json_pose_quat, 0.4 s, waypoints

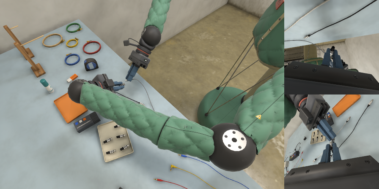R 778 357 919, 37 70 -61, 59 -68 -42, 9. L 813 395 901, -45 -65 -61, 60 -73 33, 10. Camera 604 818 1527, 13 -53 -84, -98 -19 -3
{"right": {"position": [0.778, 0.357, 0.919], "rotation": [0.325, -0.867, -0.230, -0.300], "gripper": 0.009}, "left": {"position": [0.813, 0.395, 0.901], "rotation": [0.283, 0.865, 0.239, -0.338], "gripper": 0.010}}

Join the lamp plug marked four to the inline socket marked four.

{"right": {"position": [0.778, 0.357, 0.909], "rotation": [0.404, -0.880, -0.157, -0.194], "gripper": 0.000}, "left": {"position": [0.813, 0.395, 0.905], "rotation": [0.331, 0.894, 0.178, -0.244], "gripper": 0.000}}
